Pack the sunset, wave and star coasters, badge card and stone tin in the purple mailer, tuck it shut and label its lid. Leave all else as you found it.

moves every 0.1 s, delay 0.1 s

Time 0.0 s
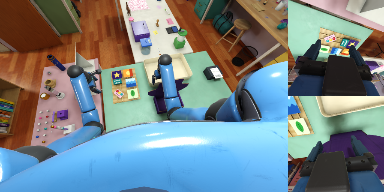C566 R530680359500600500597500524094e545646285 L415674345508598518464486592094e435644264 E486566

hold
R506499502502500500500 L500500497500502501500
R515498505505500501500 L501501492500505503500
R527497509508500502500 L503502485500510505500
R538494512510500502500 L504502480500514507500
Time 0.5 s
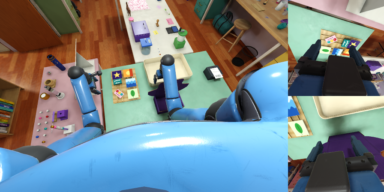C566 R535680361499600505597500524094e546647283 L415674343506598517470485594094e436645262 E486566

R545491513511500502500 L505502477500516509500
R546489514512500502500 L505502477501516509500
R545488513511500502500 L504503478501516508500
R544486513510500502500 L503503478500516508500
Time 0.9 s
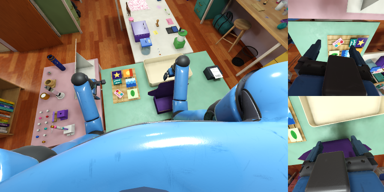C566 R556675368494597523597500524094e552648280 L417676332497598518498482598094e440648251 E486566

R544485513509500502500 L504503478500516509500
R544484512509500502500 L504503478500516509500
R540485510508500502500 L504503478500516509500
R534486508506500501500 L504502477500516509500
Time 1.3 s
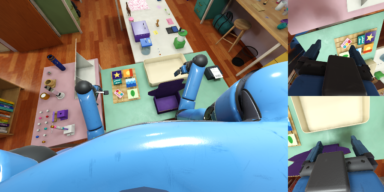C566 R575668373491593536597500525094e557647283 L419677322488597520525483595094e444650238 E486566

R526489506505500501500 L504502477500516508500
R519492505 L504503478500516508500
R511495502502501500500 L504503479500516509500
R504498501 L504502479500516509500
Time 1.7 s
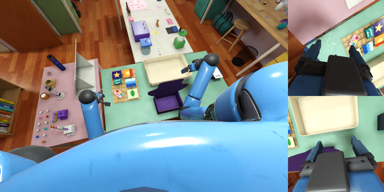C566 R584665375489591541597500524094e561646285 L421678313481595524550488586094e447649225 E486566

L504502478500516508500
L504503478500516508500
L504502480501514508500
L504502483501512507500
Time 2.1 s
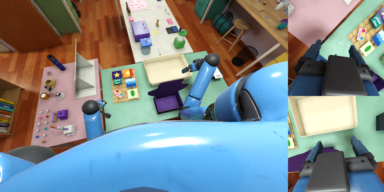C566 R584665375490591541597500524094e561646285 L423679303475592530570496571094e449646210 E486566

L503501487500509505500
L502501491500507503500
L501501495500504502500
hold
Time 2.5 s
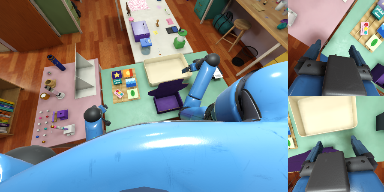C566 R584665375490591541597500524094e561646285 L424680299473591533577500563094e449644202 E486566

hold
L500500500500500500500
B499498496
B498494485
B496489471
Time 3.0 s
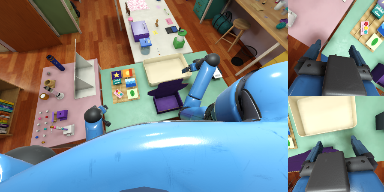C566 R584665375490591541597500524094e562646285 L424680299474591533578500563094e450644202 E486566

B494485458
B491480447
B490476438
B489474432
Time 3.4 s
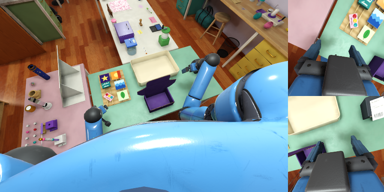C566 R584665375490591541597500524094e561646285 L424680299473591533578500563094e450644202 E486566

B488474428
B488474428
B489475432
B490477439
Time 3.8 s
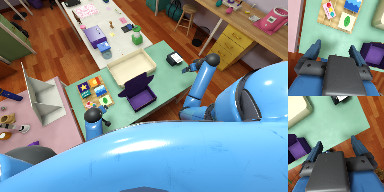C566 R584665375490591541597500524094e557646287 L424680299473591533578500563094e448644201 E486566

B492481447
B494485458
L498500500 B496489472
B498495486
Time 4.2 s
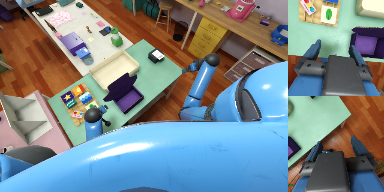C566 R583665375489591541597500524094e560646285 L423679299473591533577500563094e448644202 E486566

hold
hold
hold
hold
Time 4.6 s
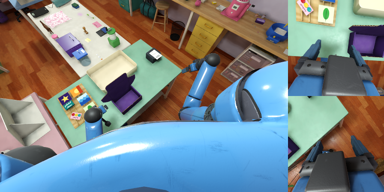C566 R584665375490591541597500524094e561646285 L424680299473591533578500563094e450644202 E486566

hold
hold
hold
hold
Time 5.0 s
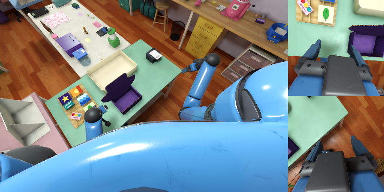C566 R584665375490591541597500524094e560646285 L424680299473591533578500563094e449644202 E486566

hold
R499502500 L499503500
R500509500e500509500 L500509500e500509500
R501517500e500518500 L501516500e500518500
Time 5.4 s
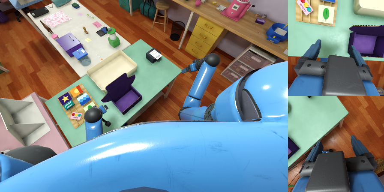C566 R584665376490591541597500524094e561646285 L424680299473591533578500563094e449644202 E486566

R501523500e500522499 L501522500e500522500
R500525500e499521498 L500525500e500520499
R499524500e499521498 L500524500e500520499
R500520500e500520500 L500520500e500520500
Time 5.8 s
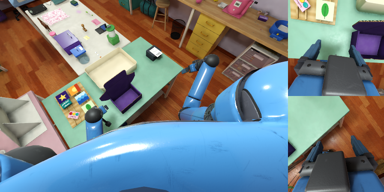C566 R584667375490591541597500524094e560645284 L424681299473591533578500563094e449643202 E486566

R500518499e500520500 L500519500e500520500
R500519499e500520500 L500519500e500520500
R500520500e500520500 L500520499e500520500
R500518500e500520501 L500517500e500520500
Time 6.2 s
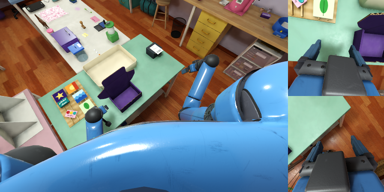C566 R584667375490591541597500524094e560646285 L424681299473591533578500563094e449644202 E486566

R500511500e501518503 L500511500e500519502
hold
R500500500
hold
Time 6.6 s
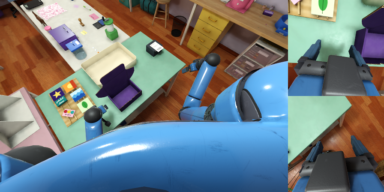C566 R584665375490591541597500524094e561646285 L424679299473591533578500563094e449644202 E486566

hold
hold
E504499
E523494
E555487
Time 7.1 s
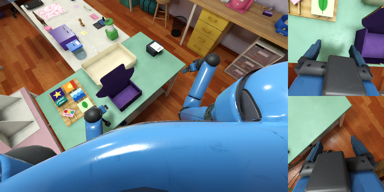C566 R585665374490591541597500523094e561646284 L425680300474591533578500562094e449644203 E487566

E588478
E611472
E618471
E607474
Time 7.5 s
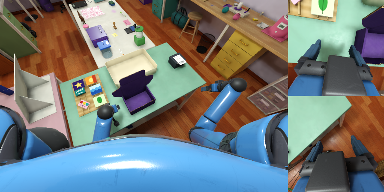C561 R630666332506591542599500486094e575647257 L453681321488591540596500529094e441645222 E508561

E578481
hold
hold
hold
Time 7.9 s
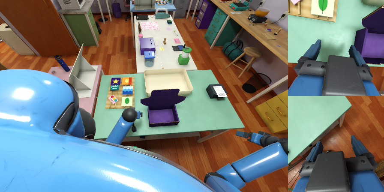C556 R655668284519591538589500455094e579649230 L484682330501591542600500497094e440647241 E527556

hold
hold
hold
hold
L495499510499499502500
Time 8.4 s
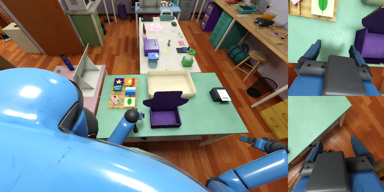C556 R656668282520591537589500454094e579649230 L485682331502591542600500496094e440647241 E528556

L491499522499498504500
L486499535498497505500
L482499544498497506500
L479500547498497505500
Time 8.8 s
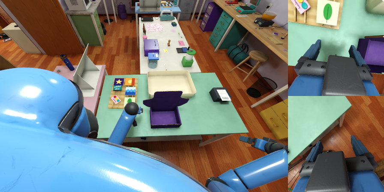C556 R656668282520591538589500454094e579649230 L479682345494592540600507499094e451651252 E528556

L477502546499497504500
L476503545500498503500
L475505545500498502500
L474506545
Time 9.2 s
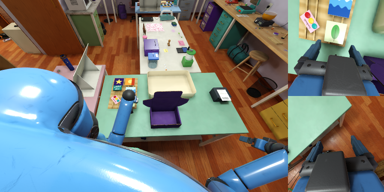C556 R656668282520591538589500454094e579649230 L469684365489592538599511503094e458653268 E528556

L474507543
L473509543501500499500
L472510542501500498500
L472510541501500498500
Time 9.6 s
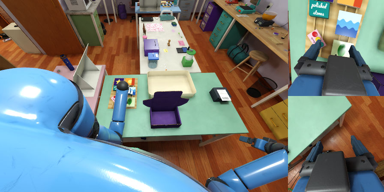C556 R656668282520591538589500454094e579649229 L456688384490592538599510503094e459651283 E528556

L471510540502500497500
L471511540502500496500
L471511539502501496500
L474510534502501497500
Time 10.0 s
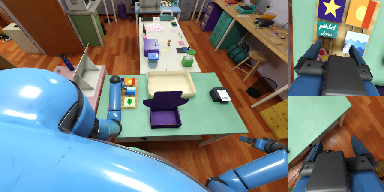C556 R656668282520591538589500454094e579649230 L444693401495592540600504503094e455647299 E528556

L479508528502501497500
L485506520502501497500
L489504514
L495502507501500499500
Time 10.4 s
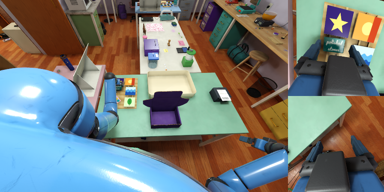C556 R656668282520591537589500454094e579649229 L436696411499591542600500502094e451643308 E528556

hold
hold
L500500500
L500501500
L500509500500498500500
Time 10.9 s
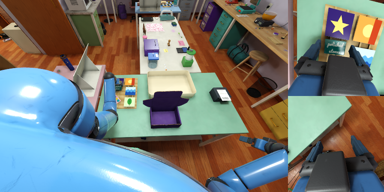C556 R656668282520591537589500454094e579649230 L436696412499591542600500502094e451643308 E528556

L501517501500497501500
L501517501
L500512500501499500500
L499507499
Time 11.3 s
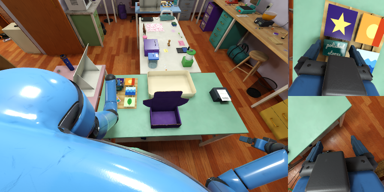C556 R656668282520591537589500454094e579649229 L436702412498591542600501504094e451643308 E528556

L500504499
L500501500
hold
L500500500500500500476
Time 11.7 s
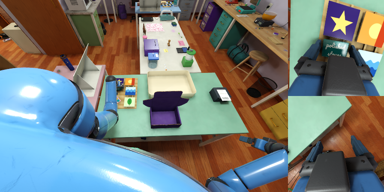C556 R656668282520591537589500454094e579649230 L436704412498590543600500505094e451643308 E528556

hold
hold
hold
hold
hold
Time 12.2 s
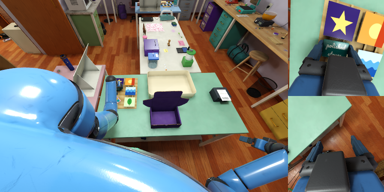C556 R656668282520591537589500454094e579649230 L436704412498590543600500505079e451643308 E528556

L500499500
L500495500
L500491500
L500486500
L500483500
L499488500
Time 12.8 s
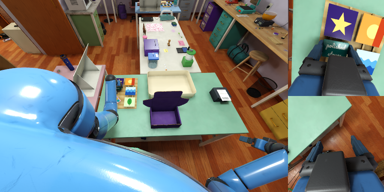C556 R656668282520591537589500454094e579649229 L436699412498590543600500505079e451643308 E528556

hold
hold
hold
L504487483497502504500
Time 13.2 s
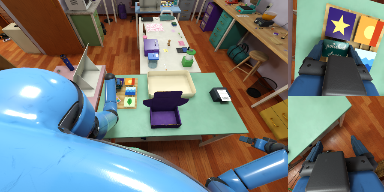C556 R656668282520591537589500454094e579649229 L436698412498590543600500505079e451643308 E528556

L509475466495504507500
L513476456496504506500
L517481453496503505500
L519485453497502504500
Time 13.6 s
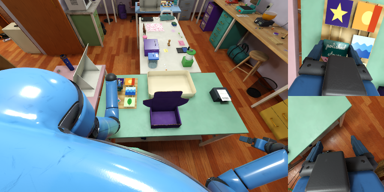C556 R656668282520591537589500454094e579649230 L441688395491592538600510500079e455649295 E528556

L521487454497502503500
L524489455498502503500
L526490456498501502500
L528491456498501502500
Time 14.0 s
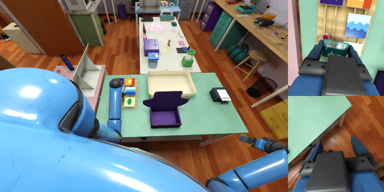C556 R656668282520591537589500454094e579649229 L451683375488593535599514497079e458652278 E528556

L531491457
L533492459499501501500
L535494461498501501500
L538495464
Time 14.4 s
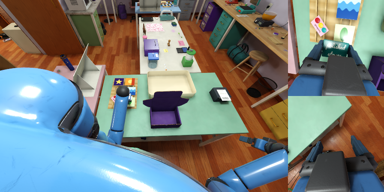C556 R656668282520591537589500454094e579649230 L466679358486593534599516496079e458653265 E528556

L540496466499501500500
L542497468
L544498471
L546500474500500499500
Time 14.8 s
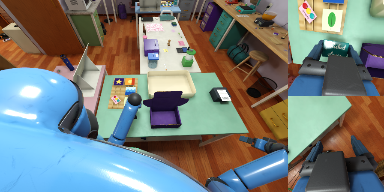C556 R656668282520591537589500454094e579649230 L484678344486593534598517495079e454652260 E528556

L548501478
L549503481500500498500
L550505484
L551508488501499497500
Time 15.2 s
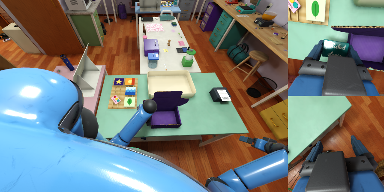C556 R656668282520591537589500454094e579649230 L505679336487593535599516496079e456653266 E528556

L552511491501499497500
L551514495501499496500
L550518498502498495500
L547524501503498495500
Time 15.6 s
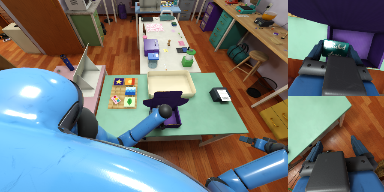C556 R656668282520591537589500454094e579649230 L527685334490592537599511499079e466652273 E528556

L543528504503498494500
L533529505503498494500
L522528504503498494500
L512524502503498495500
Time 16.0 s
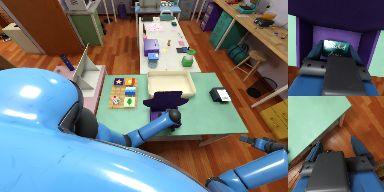C556 R656668282520591537589500454094e578649229 L541698336496591541600504503079e473651275 E528556

L506519501502499496500
L502515500501499498500
L500512500
L500508499
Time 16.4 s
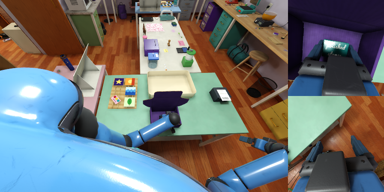C556 R656668282520591537589500454094e579649230 L543705336498590543600500505079e473651275 E528556

L500505500500500500515
hold
hold
hold
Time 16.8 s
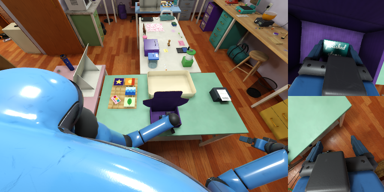C556 R656668282520591537589500454094e579649230 L543706336498590543600500505080e473651275 E528556

hold
hold
hold
L500497499
L500493499
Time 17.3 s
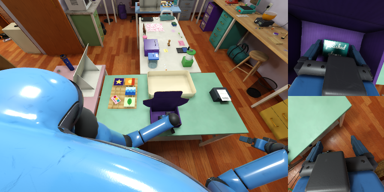C556 R656668282520591537589500454094e579649230 L543706336498590543600500505094e473651275 E528556

L500487500
L500482500
L500476500
L500474500
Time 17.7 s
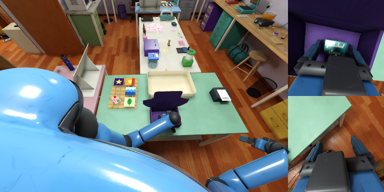C556 R656668282520591537589500454094e579649230 L543698336498590543600500505094e473651275 E528556

L500483500
hold
hold
hold
L498488500500502499494
